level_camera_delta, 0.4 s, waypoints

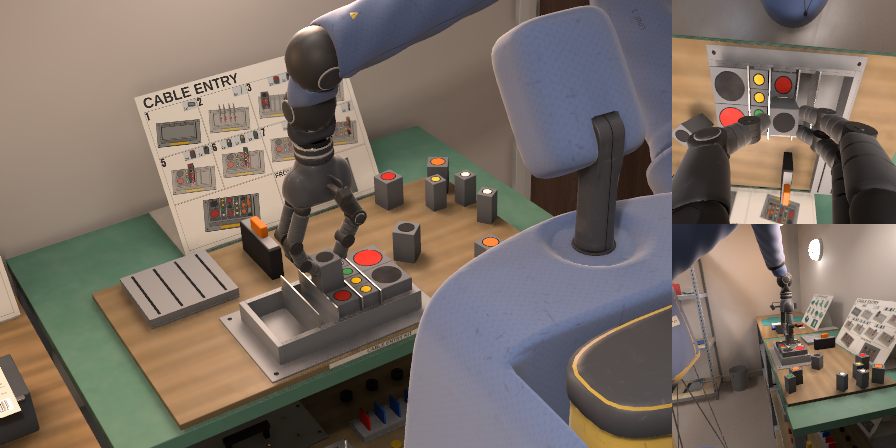R -82 957 1454, 1 100 2, -86 2 -51, 33, tips 0 -29 176, 15 27 178, -15 27 178. Camera 1972, -3 53 85, 100 7 0

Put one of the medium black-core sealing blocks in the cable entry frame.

R504527501496500506485t500523491i500481494m500482494
